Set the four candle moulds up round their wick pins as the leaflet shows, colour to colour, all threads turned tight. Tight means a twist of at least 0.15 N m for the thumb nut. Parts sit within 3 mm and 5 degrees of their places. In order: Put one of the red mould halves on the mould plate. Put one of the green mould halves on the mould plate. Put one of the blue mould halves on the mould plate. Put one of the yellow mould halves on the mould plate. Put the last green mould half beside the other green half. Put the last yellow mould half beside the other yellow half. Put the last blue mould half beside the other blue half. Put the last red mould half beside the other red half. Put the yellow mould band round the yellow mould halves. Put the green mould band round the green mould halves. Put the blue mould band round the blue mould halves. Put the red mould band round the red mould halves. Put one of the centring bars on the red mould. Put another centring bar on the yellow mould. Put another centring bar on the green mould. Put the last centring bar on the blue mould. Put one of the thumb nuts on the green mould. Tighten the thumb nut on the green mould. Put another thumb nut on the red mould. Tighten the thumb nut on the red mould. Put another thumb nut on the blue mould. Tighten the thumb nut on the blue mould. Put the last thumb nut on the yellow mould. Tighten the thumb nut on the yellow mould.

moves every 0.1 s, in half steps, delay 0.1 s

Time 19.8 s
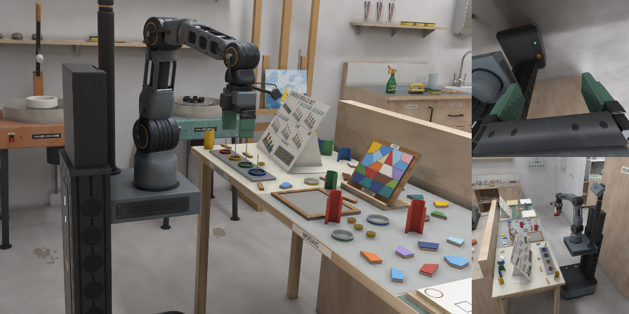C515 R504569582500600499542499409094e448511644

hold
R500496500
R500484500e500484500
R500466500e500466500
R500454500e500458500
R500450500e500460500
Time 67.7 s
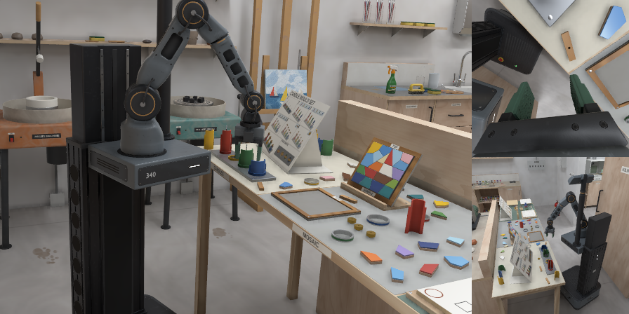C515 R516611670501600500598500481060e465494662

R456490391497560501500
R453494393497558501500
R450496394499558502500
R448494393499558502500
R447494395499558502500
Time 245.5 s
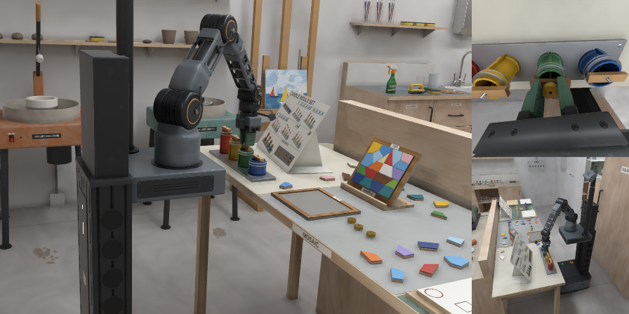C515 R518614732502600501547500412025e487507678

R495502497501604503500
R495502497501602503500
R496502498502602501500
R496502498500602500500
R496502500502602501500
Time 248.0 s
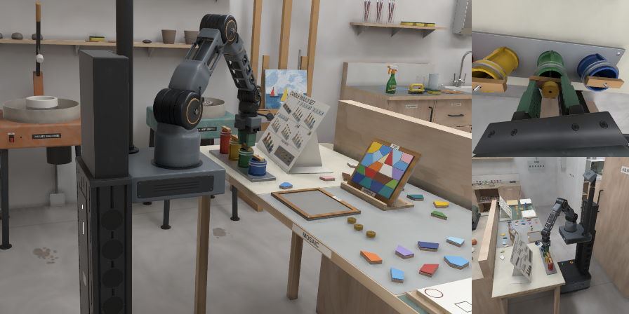C515 R517614732501600501573500432034e487507678

R500500500500392500500
R500500500500392500500
R500500500500394500500
R500500500500392500500
R500500500500392500500
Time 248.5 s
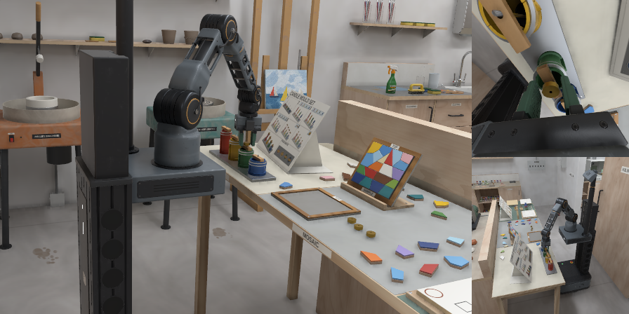C515 R517614732501600501599499517034e487507678

R500500500500394500500
R500500500500392500500
R500500500501392498500
R500500500501392498500
R498500499498392499500
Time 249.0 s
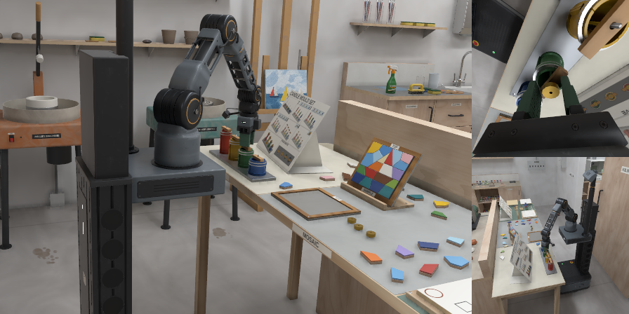C515 R517614732501600501527499596034e487507678

R500500500498392499465
R500500500500392500500
R501500498500410500500
R501500498500452500500
hold
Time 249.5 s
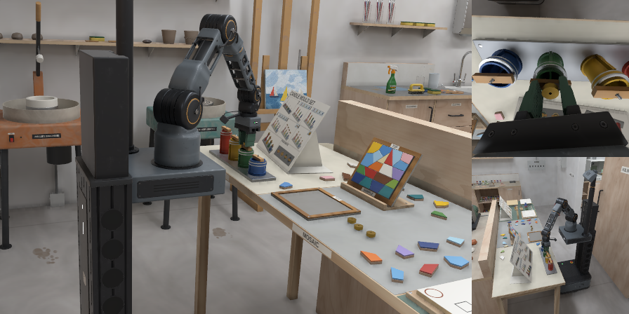C515 R517614732501600501435500576026e487507678

hold
hold
R500500500500500500500
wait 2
R500500500500546500500
R500500500500592500500
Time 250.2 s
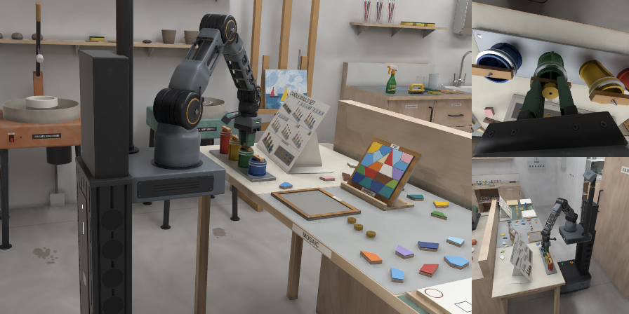C515 R517614732501600501434500575024e487507678

R500500500500606500500
R500498500502606501500
R501498498502608501500
R501498498500608500500
R501498498500606500500
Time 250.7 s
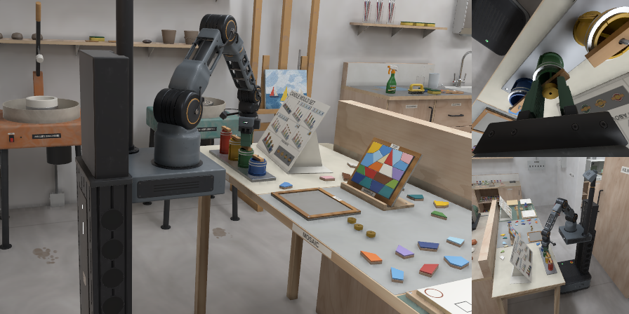C515 R517614732501600500528499596024e487507678

R501498498500608500500
R502498496501608498500
R500498496501608498500
R500498496500608500500
R500498496500606500500
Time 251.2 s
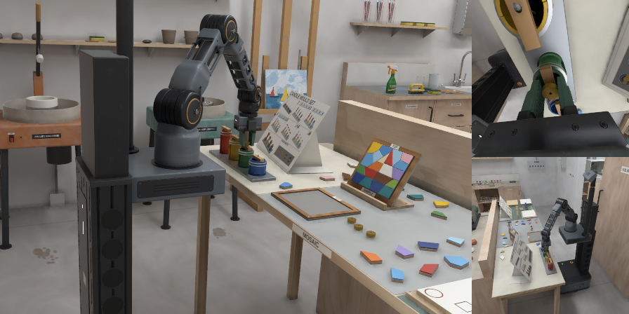C515 R517614733501600501594499535024e487507678

R498498495500606500500
R498498495500608500500
R497498496500608500500
R497498496500608500500
R497498496500608500500
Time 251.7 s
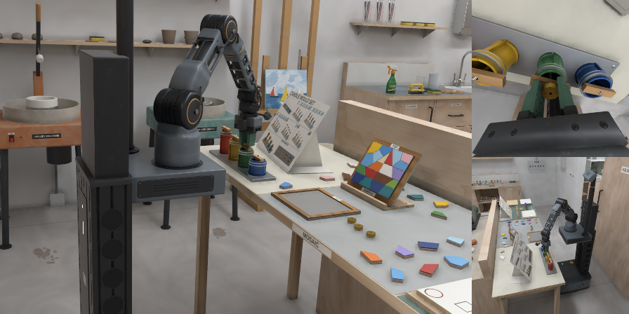C515 R518614733501600501571500430024e487507678

R496498495500608500500
R496498495500608500500
R495498497502608501500
R496498498502606501500
R496498498502606501500
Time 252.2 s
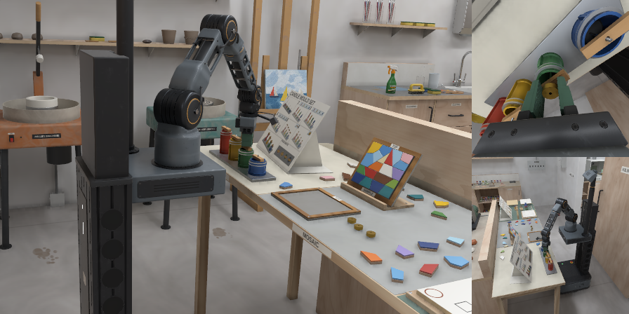C515 R518614732501600500487501401024e487507678

R496498500502608501500
R496498500500608500500
R496498500500608500500
R497498501502606501500
R497498501503606499500
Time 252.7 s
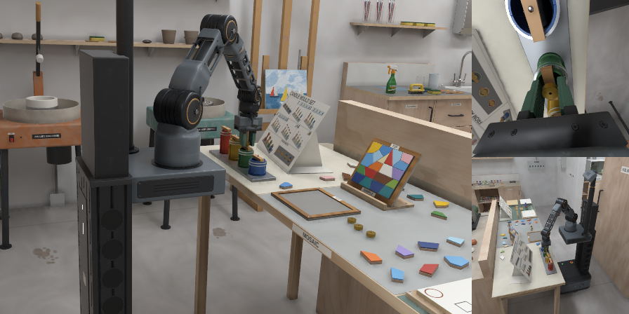C515 R518614732501600500405501470024e487507678

R497498501501592498510
R497498501500518500500
R499498502500436500500
R499498502500398500500
R500500500500390500500
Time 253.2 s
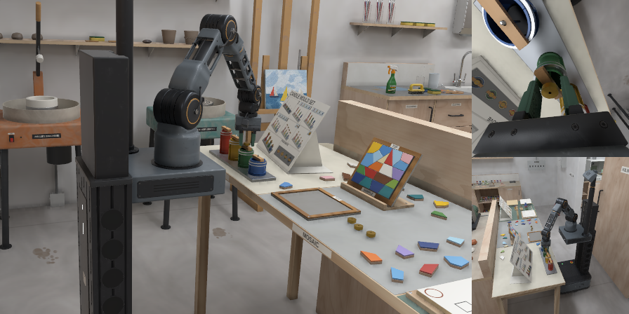C515 R517614732501600500400501494033e487507678

R500500500500392500500
R500500500500394500500
R500500500500392500500
R500500500500394500500
R500500500500392500500
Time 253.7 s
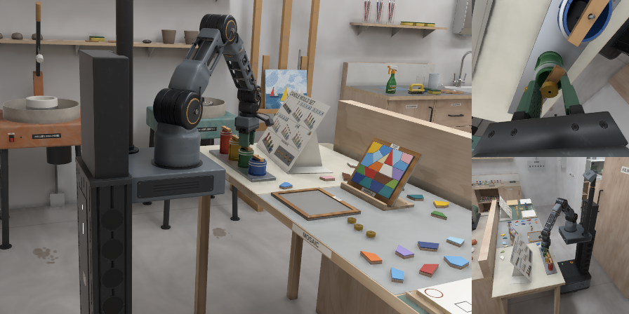C515 R517614732501600501454501411034e487507678

R500500500500392500500
R501500498498392499500
R501498498498392499500
R500498500500392500500
R500500500500394500500
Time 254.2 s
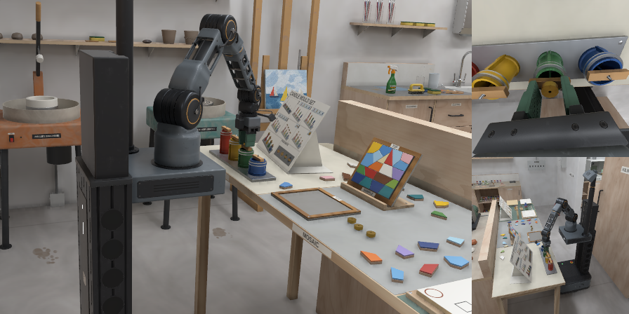C515 R517614732501600501561500421034e487507678

R500500500500394500500
R500500500500394500500
R500500500498392499500
R500500500498392499500
R500500500500392500500
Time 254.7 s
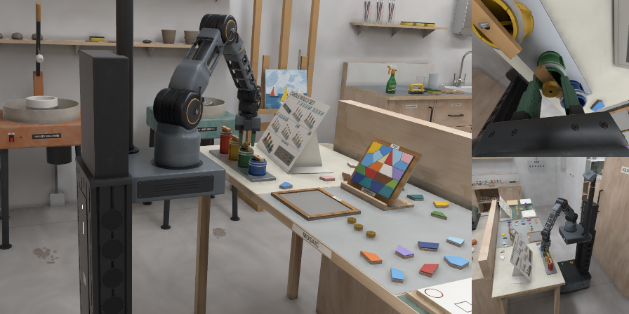C515 R517614732501600501600499501034e487507678

R500500500500392500500
R500500500500394500500
R500500500498394499500
R500500500498392499500
R500500500500394500500
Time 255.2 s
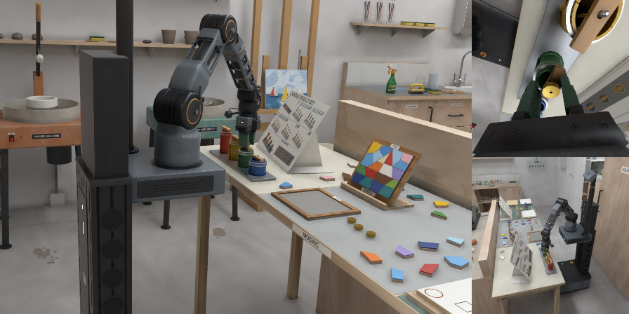C515 R517614732501600501551499586034e487507678

R500500500500392500500
R501500498500392500466
R500498500500392500500
R500498500500400500500
R500500500500440500500
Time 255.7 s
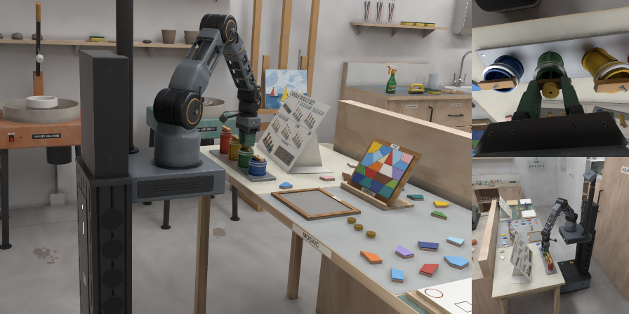C515 R517614732501600501444500583034e487507678

R500500500500478500500
hold
hold
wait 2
R500500500500546500500
R500500500500592500500
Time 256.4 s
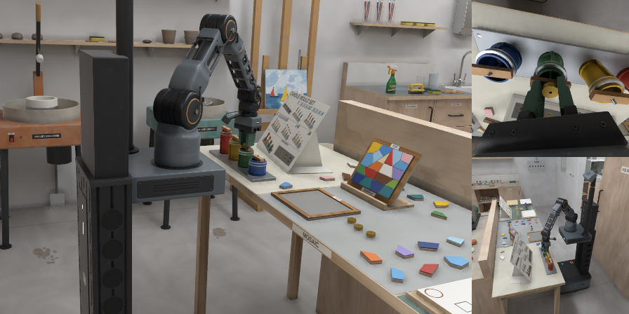C515 R517614732501600501430500572024e487507678

R500500500500604500500
R500500500500608500500
R500500500500610500500
R501500498500606500500
R501500498500608500500
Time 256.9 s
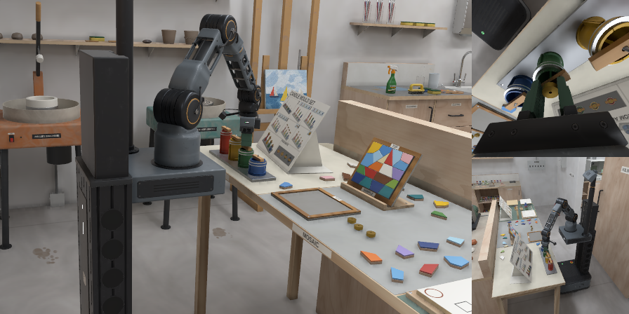C515 R517614732501600500518499598024e487507678

R499500497500608500500
R499500497500608500500
R499500497500608500500
R499500497501606498500
R499500497501608498500
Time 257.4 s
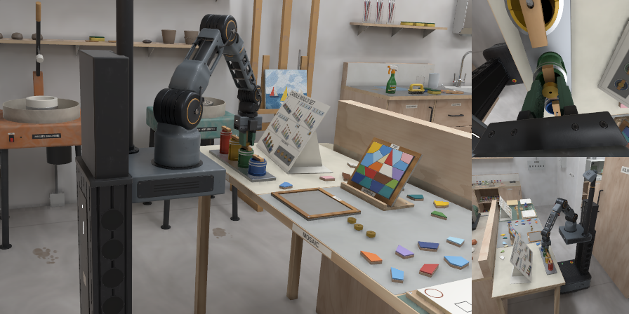C515 R518614732501600500594499535024e487507678

R499500497500606500500
R497500496500606500500
R497500496500606500500
R497500496500608500500
R497500496502608501500
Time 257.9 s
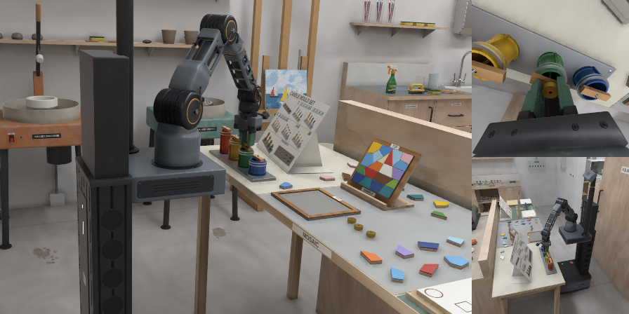C515 R518614732501600501578499438024e487507678

R497500496502606501500
R496500498500608500500
R496500498500606500500
R496500498502608501500
R496500498502608501500
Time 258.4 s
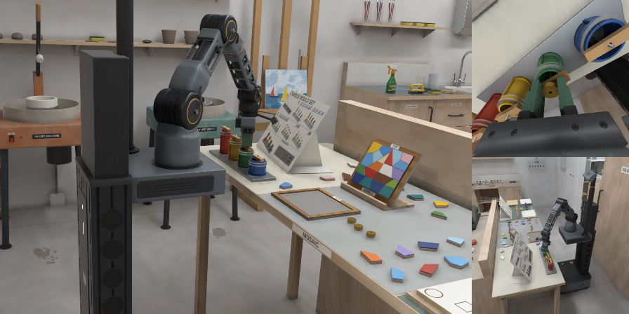C515 R518614732502600500497501400024e487507678

R496500498502606501500
R498500499500608500500
R498500499500608500500
R498500499500608500500
R498500499502608501500
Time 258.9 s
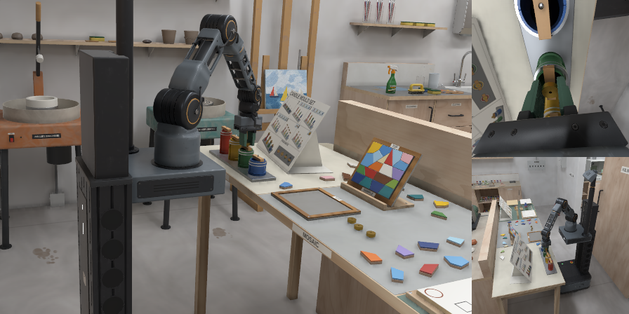C515 R518614732501600500409501460024e487507678

R498500499502594501510
R498500499500518500500
R498500499500436500500
R498500499500398500500
R500498500500392500500
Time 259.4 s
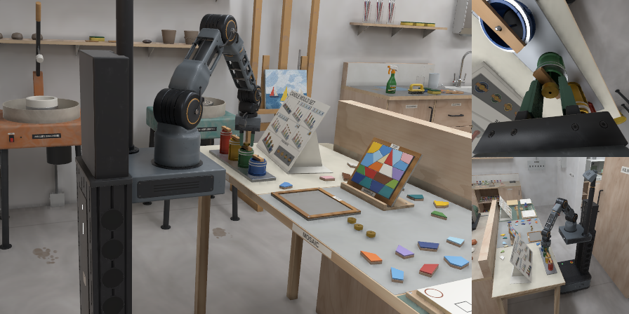C515 R517614732501600501400501494033e487507678

R500498500500392500500
R500500500500392500500
R500500500500394500500
R502500501498394499500
R502500501498392499500
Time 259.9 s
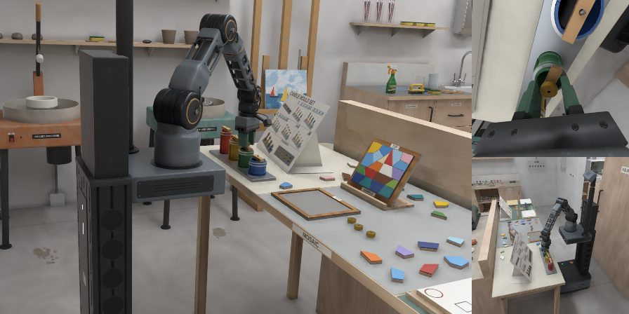C515 R517614732501600501445501416034e486507677

R500500500499392502500
R500500500499392502500
R500500500500394500500
R500500500500394500500
R500500500500392500500
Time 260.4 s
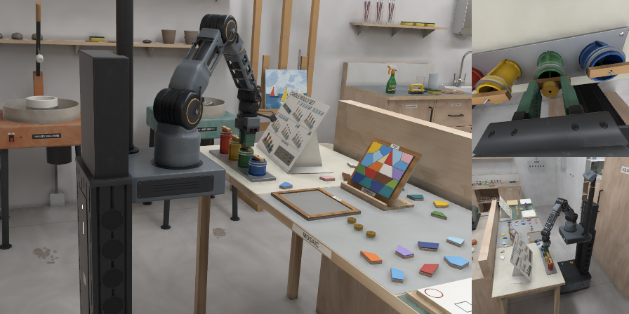C515 R517614732501600501552500415034e487507678

R500500500500392500500
R500500500500392500500
R500500500500394500500
R500500500500394500500
R500500500498392499500
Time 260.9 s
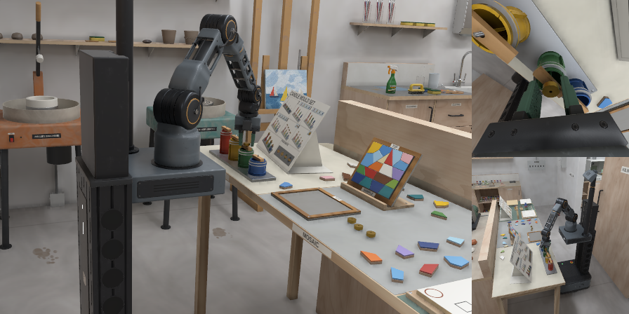C515 R517614732501600501600499500034e487507678

R500500500498392499500
R500500500500394500500
R501500498500392500500
R501498498500392500500
R500498500500394500500
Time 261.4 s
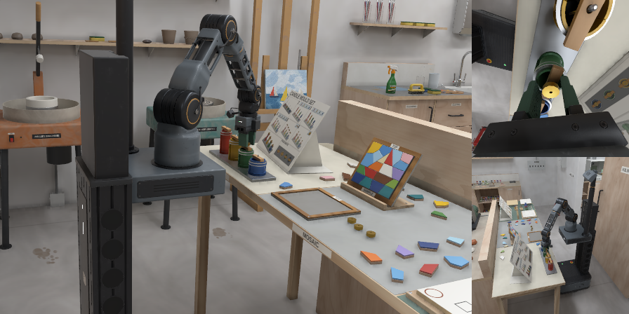C515 R517614732501600501559499580034e487507678

R500500500500392500500
R500500500500392500466
R498500499500392500500
R500500500500400500500
R500500500500438500500
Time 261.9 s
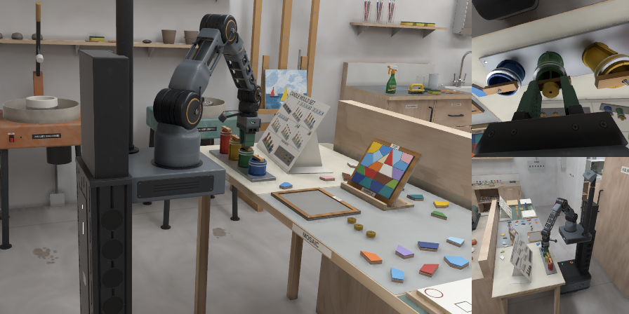C515 R517614732501600501462500592034e487507678

R500500500500478500500
hold
hold
R500500500
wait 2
R500500500500546500500
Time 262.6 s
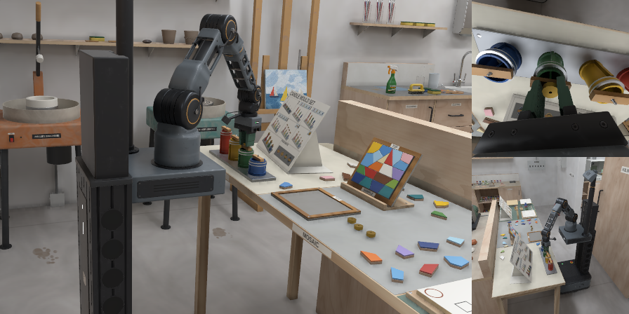C515 R517614732501600501430500572023e487507678

R500500500500592500500
R500500500500606500500
R500500500500608500500
R501500498500608500500
R501500498500606500500
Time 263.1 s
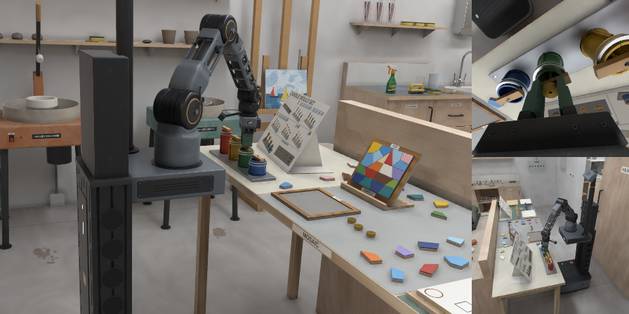C515 R517614732501600500499500600023e487507678

R501500498500606500500
R499500497500608500500
R499500497500608500500
R499500497501608498500
R499500497501610498500
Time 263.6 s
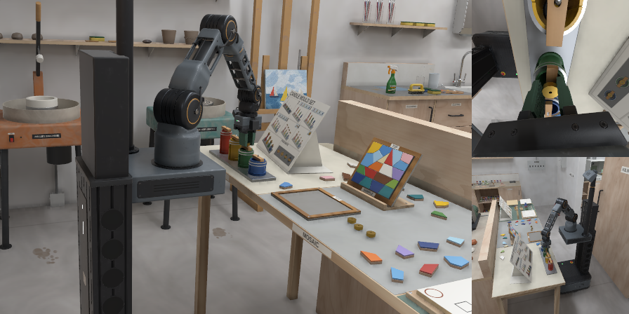C515 R517614732501600500578499562023e487507678

R499500497500608500500
R497500496500606500500
R497500496500608500500
R497500496500610500500
R497500496500608500500
